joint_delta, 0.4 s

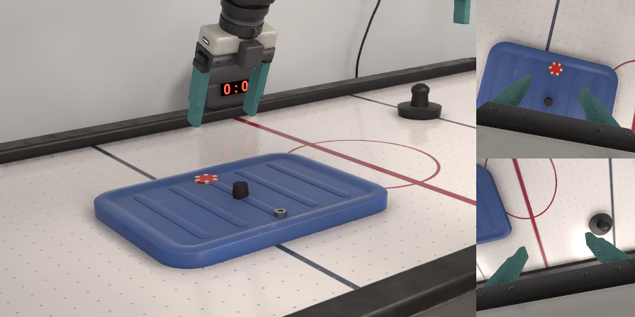R joints -5 34 -5 87 -8 60 5, 653 -164 279, 0 0 -100, 0 -100 0, 110. L joints 7 55 1 69 -13 35 1, 824 230 147, 35 0 -94, 0 -100 0, 92. Camera -170 882 454, 79 -54 -31, -57 -82 -2

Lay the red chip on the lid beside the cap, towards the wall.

R500500500500500499500500 L500473498539500490502518
